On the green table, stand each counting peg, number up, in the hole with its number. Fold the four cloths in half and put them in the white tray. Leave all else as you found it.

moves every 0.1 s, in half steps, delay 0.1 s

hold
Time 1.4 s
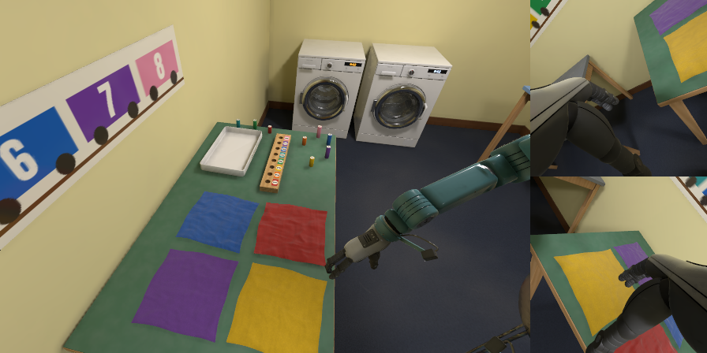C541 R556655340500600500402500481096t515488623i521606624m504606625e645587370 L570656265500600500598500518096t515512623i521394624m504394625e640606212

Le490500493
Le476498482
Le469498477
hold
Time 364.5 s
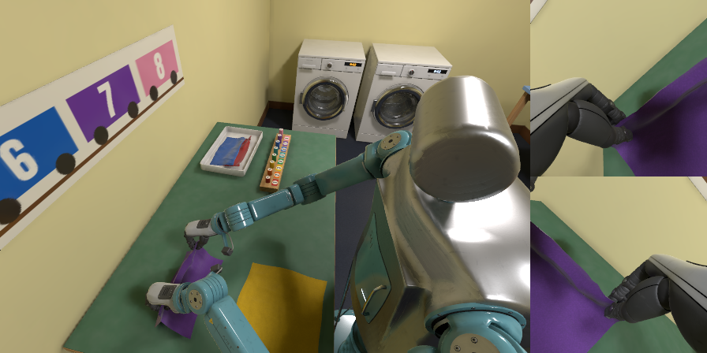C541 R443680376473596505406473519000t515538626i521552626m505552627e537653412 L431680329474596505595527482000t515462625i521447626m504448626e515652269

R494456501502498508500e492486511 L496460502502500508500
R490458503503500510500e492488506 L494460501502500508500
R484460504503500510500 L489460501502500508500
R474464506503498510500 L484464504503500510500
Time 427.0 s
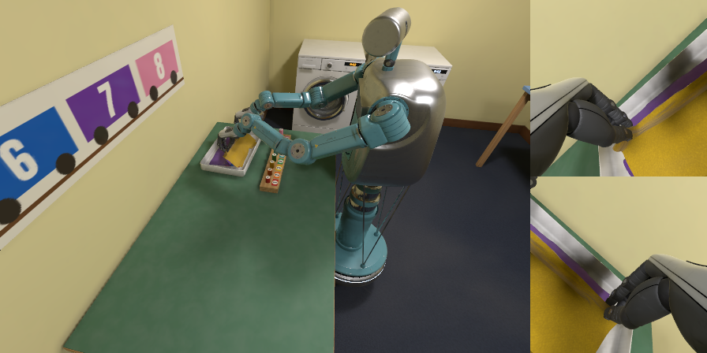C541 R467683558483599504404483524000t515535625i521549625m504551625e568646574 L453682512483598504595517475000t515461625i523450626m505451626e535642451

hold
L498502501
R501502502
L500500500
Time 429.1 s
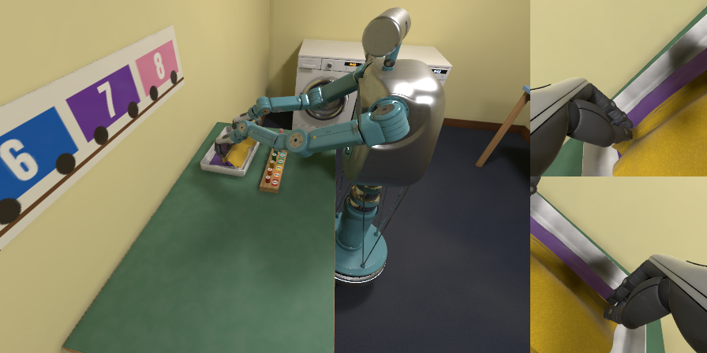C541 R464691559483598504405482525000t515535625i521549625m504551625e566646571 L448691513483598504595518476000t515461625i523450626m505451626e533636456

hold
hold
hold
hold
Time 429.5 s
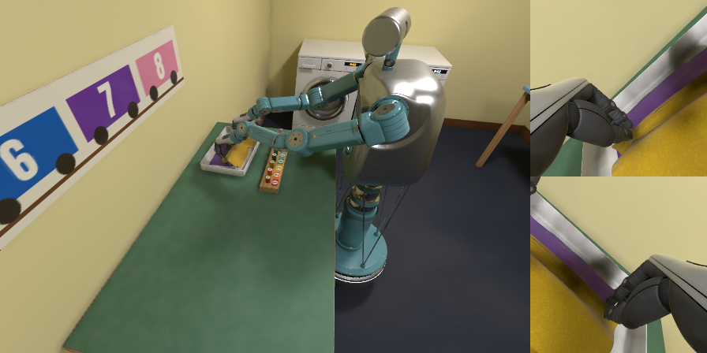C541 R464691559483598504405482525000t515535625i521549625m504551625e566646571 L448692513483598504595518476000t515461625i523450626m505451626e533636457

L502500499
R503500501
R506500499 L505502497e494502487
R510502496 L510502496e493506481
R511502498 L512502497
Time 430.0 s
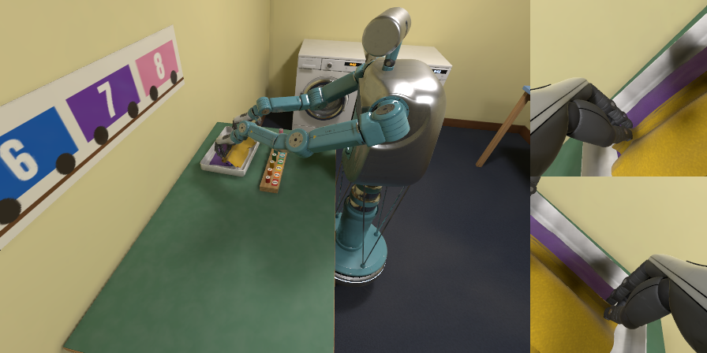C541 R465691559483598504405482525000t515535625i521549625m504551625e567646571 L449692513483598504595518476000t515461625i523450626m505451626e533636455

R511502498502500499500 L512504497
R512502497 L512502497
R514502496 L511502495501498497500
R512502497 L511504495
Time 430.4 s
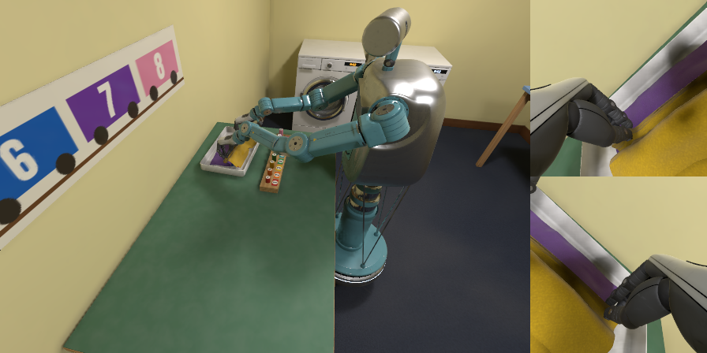C541 R467691558483598504405483524000t515535625i521549625m504551625e569649573 L452692512483598504595518476000t515461625i523450626m505451626e533639451

R511504498 L512504497500500500500
R511504498 L511504498
R511502498 L508502498
R506500499 L506502499
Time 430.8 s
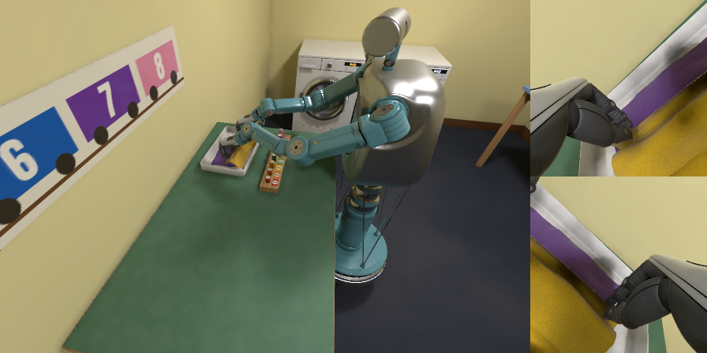C541 R470692558483598504405483524000t515535625i521549625m504551625e571650573 L454693512483599504596517476000t515461625i523450626m505451626e533641449

R504500500 L504502500
hold
hold
hold
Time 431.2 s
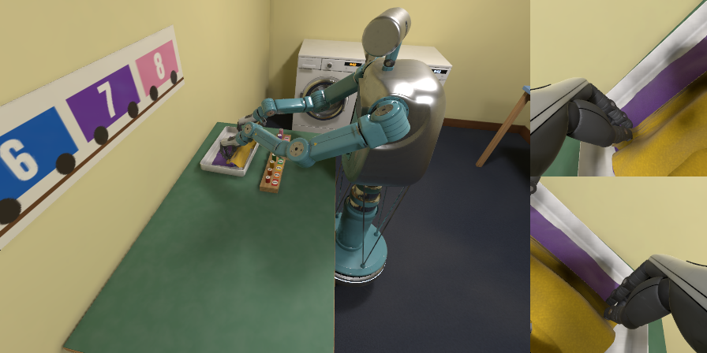C541 R471692558483598504405483524000t515535625i521549625m504551625e571651574 L455693512483599504596517476000t515461625i523450626m505451626e533642448

hold
R500498500e497494507 L502496499
R502492499 L503492498
R503484498 L503484498
R506476499 L505478497
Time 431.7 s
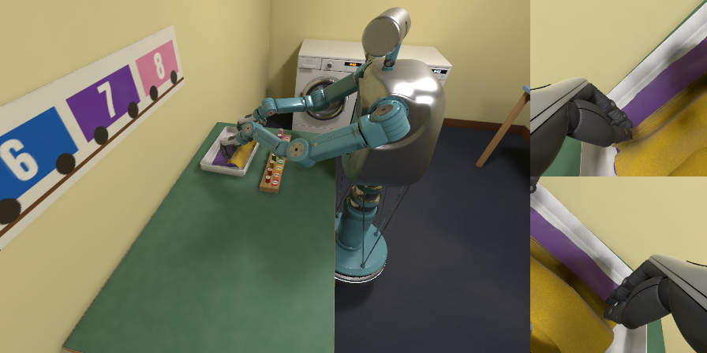C541 R471691558483598505405483524000t515535625i521549625m504551625e571650575 L455692512484599504596517476000t515461625i523450626m505451626e533642447

R506470499 L508472498
R506468499 L508468498
R506466499 L508466498
R506466499 L508466498
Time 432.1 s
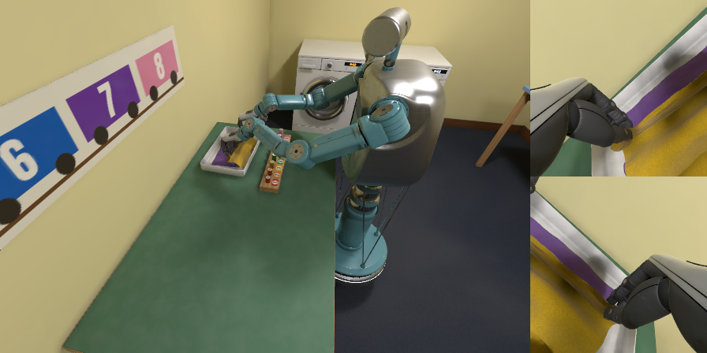C541 R472684557483598504405482524000t515535625i521549625m504551625e572649576 L457685511483599504596517476000t515461625i523450626m505451626e533641445

R508466498 L510468496
R508468498 L511468498
R508466498 L511468498e492490486
R506466499 L510468496
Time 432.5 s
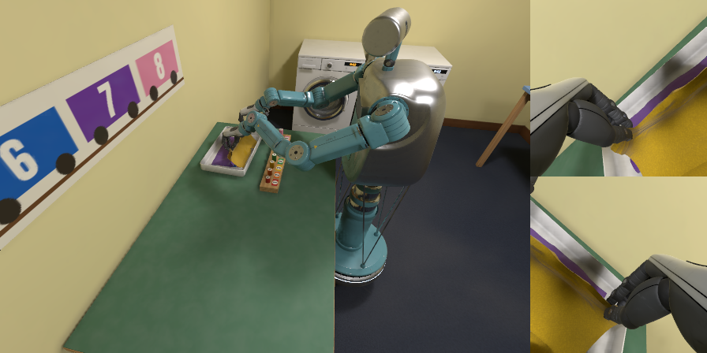C541 R474677557483598504405483524000t515535625i521549625m504551625e571648578 L459678511483599504596517476000t515461625i523450626m505451626e532641442

R506466499 L510468496
R508466498 L510466496
R508466498 L511466498
R506466499 L511468498
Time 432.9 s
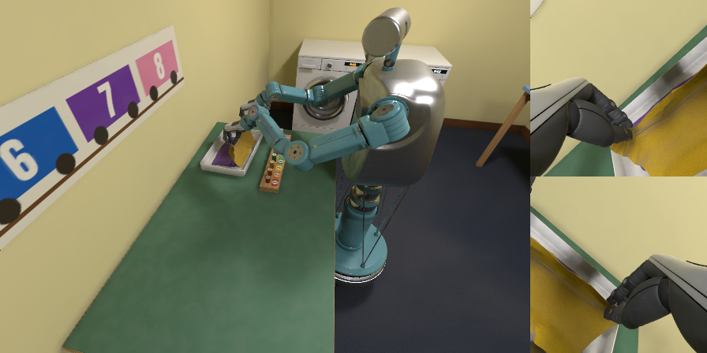C541 R476669556483598504405482524000t515535625i521549625m504551625e570646580 L462670510483599504596517476000t515461625i523450626m505451626e530639439

R504466500 L508468498
R503466501 L506468499
R500466500 L504466500
R498466501 L502466499
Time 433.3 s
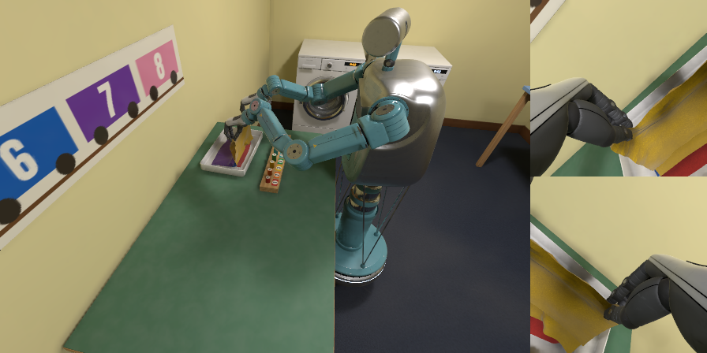C541 R476662556483598505405483524000t515535625i521549625m504551625e569644580 L463663510483599504596517476000t515461625i523450626m505451626e529637439

R494466501 L497466499
R492466502e486476504 L496466500
R494470501 L497470502
R497474502 L498474501
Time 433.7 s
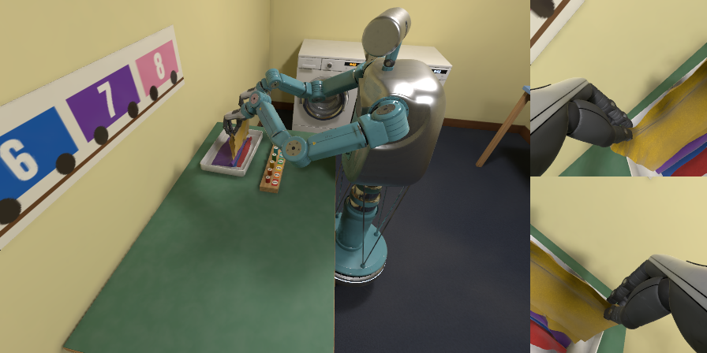C541 R475654556483598504405483524000t515535625i521549625m504551625e566639581 L462656510483599504596517476000t515461625i523450626m505451626e527633439

R496482500 L498482501
R496488500 L498488501
hold
L500498500
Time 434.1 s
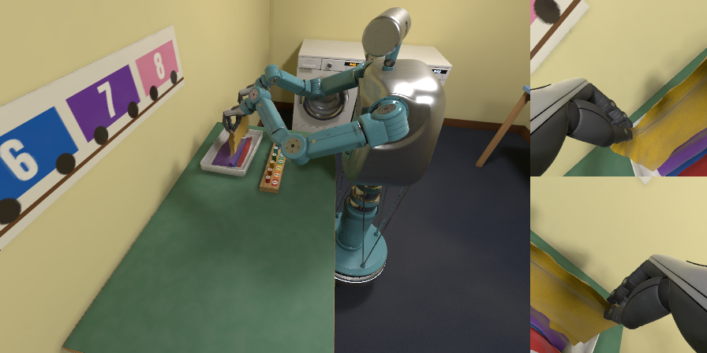C541 R474652557483598505405483524000t515535625i521549625m504551625e565638580 L462653510484599504596517476000t515461625i523450626m505451626e527632440

hold
hold
hold
hold
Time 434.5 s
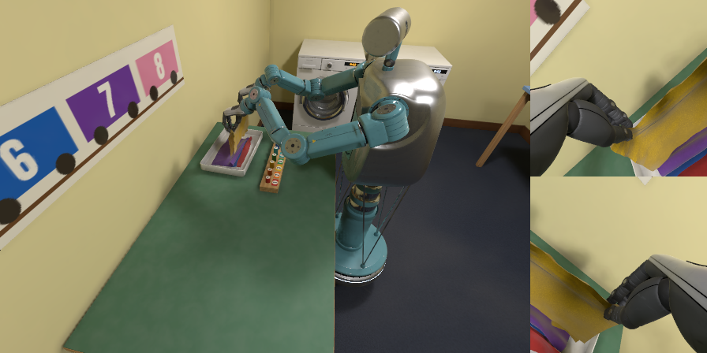C541 R474652557483598504405483524000t515535625i521549625m504551625e565638580 L462653510484599504596517476000t515461625i523450626m505451626e527632440

hold
hold
hold
hold
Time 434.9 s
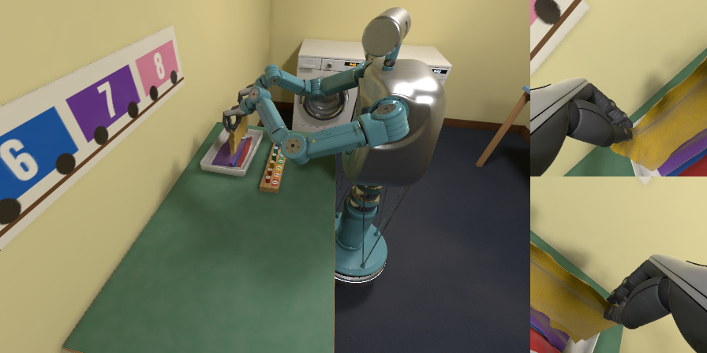C541 R474652557483598504405483524000t515535625i521549625m504551625e565638580 L462653510483599504596517476000t515461625i523450626m505451626e527632440

hold
R500502500 L500502500
R498504501 L500504500
R498508501 L500508500
R497512499 L498510501
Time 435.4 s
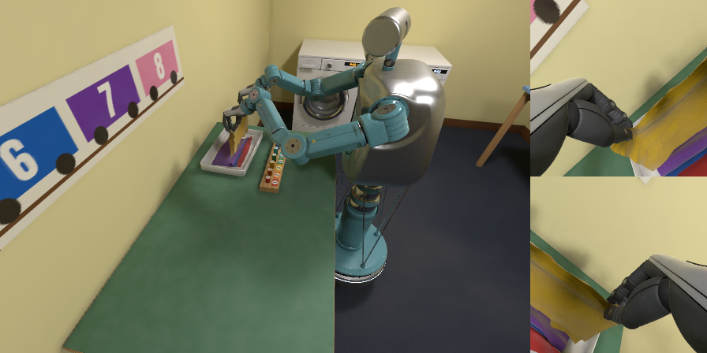C541 R474652557483598504405483524000t515535625i521549625m504551625e565638580 L462654510484599504596517476000t515461625i523450626m505451626e527632440

R496514500 L497512499
R494516501 L497514499500502500500
R495518503 L497516499
R497518502 L498516501
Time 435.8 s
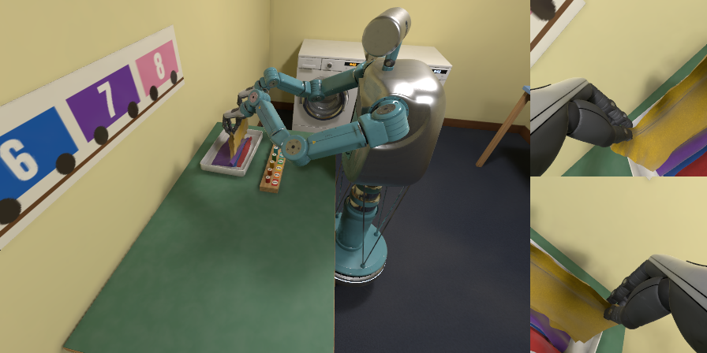C541 R473656557483599504405483524000t515535625i521549625m504551625e566639580 L462657510484599504595517475000t515461625i523450626m505451626e527633440

R496518500 L497516502
R494516501 L497514502
R492516502 L494512501
R490514504 L489510502
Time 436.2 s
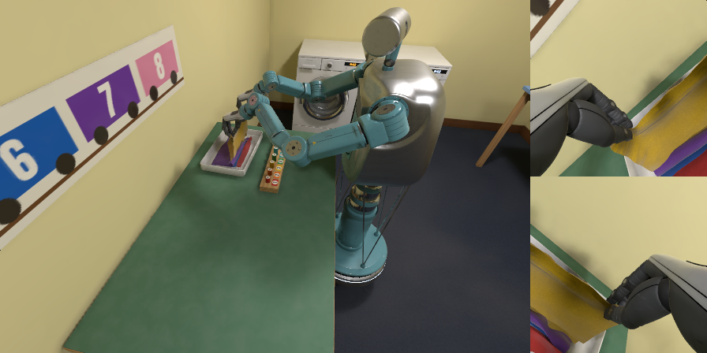C541 R472659557483598504405483524000t515535625i521549625m504551625e566640579 L461660510484599504595517475000t515461625i523450626m505451626e528634440

R488512503 L488508503
R486510504 L486506504
R488510503 L488506503
R488508503 L490504504
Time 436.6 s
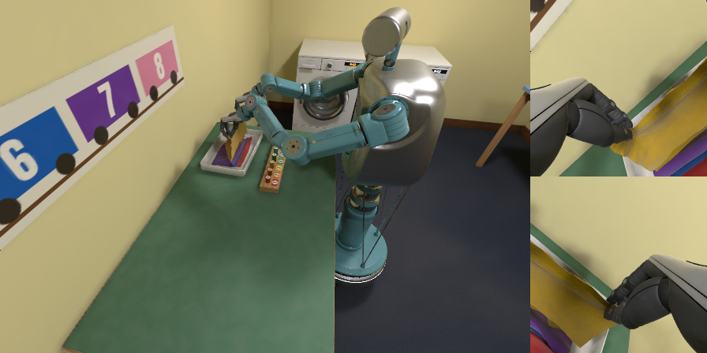C541 R469662558483599504405483524000t515535625i521549625m504551625e565640578 L458662511484599504595517475000t515461625i523450626m505451626e528634442

R492506502500498500500 L492502502
R496502500 L496502500
hold
R500500500
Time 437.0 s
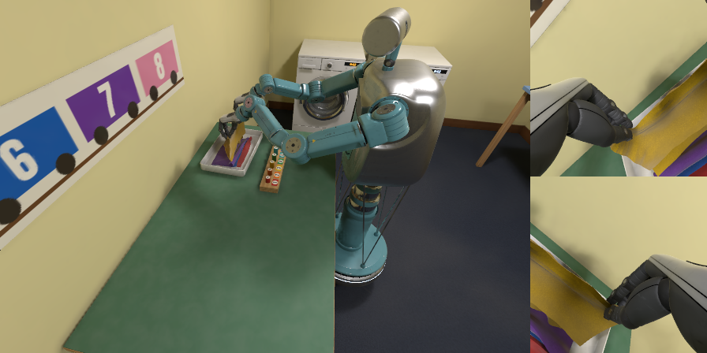C541 R468663558483599504404483524000t515535625i521549625m504551625e565640577 L457662511484599504595517475000t515461625i523450626m505451626e528633443

hold
hold
hold
R498502501
hold
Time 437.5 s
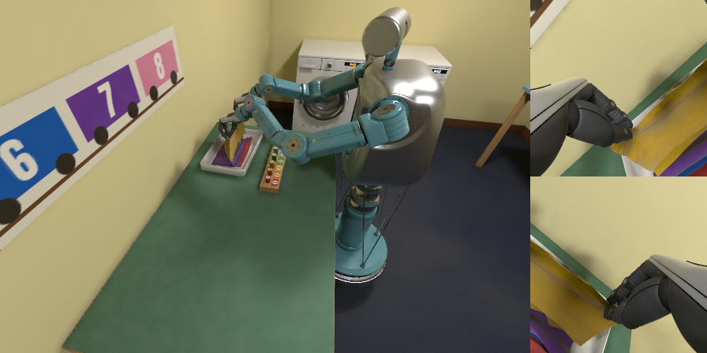C541 R468663558483599504404483524000t515535625i521549625m504551625e565640577 L457662511484599504595517475000t515461625i523450626m505451626e528633443

R496504500 L503502501
R492506502 L504502500
R490508504500502500500 L504504500499500503500
R490510504 L503504498
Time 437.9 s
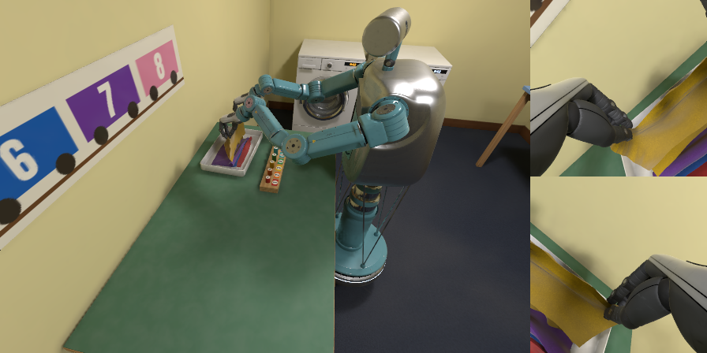C541 R467664559483599504404483524000t515535625i521549625m504551625e564639576 L458662511483598504595517475000t515461625i523450626m505451626e528634442

R492512502 L503506498500498500500e499500494
R492512502 L503506498
R497512502 L502506499
R501514502 L502506499
